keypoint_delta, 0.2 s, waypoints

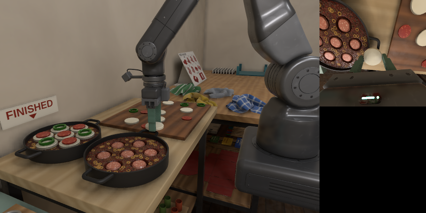R -18 245 633, 1 100 0, 22 -1 97, 56. Base. Camera 320, 0 29 96, 100 1 0

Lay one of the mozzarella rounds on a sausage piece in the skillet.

R470501455500499503498499495 B500500500
